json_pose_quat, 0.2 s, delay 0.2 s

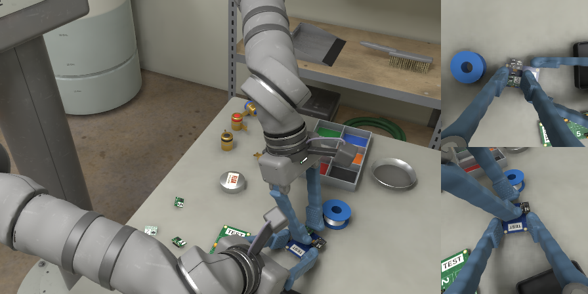R 708 4 20, 11 85 -52, 99 -13 0, 38. L 709 44 33, 34 -2 -94, -14 -99 -3, 20. Camera 878 -421 613, -46 61 -65, 80 59 -1
{"right": {"position": [0.708, 0.004, 0.020], "rotation": [0.323, -0.655, -0.577, -0.366], "gripper": 0.038}, "left": {"position": [0.709, 0.044, 0.033], "rotation": [0.002, -0.983, 0.069, -0.172], "gripper": 0.020}}

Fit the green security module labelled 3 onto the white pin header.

{"right": {"position": [0.708, 0.004, 0.019], "rotation": [0.322, -0.655, -0.577, -0.366], "gripper": 0.029}, "left": {"position": [0.709, 0.044, 0.028], "gripper": 0.000}}
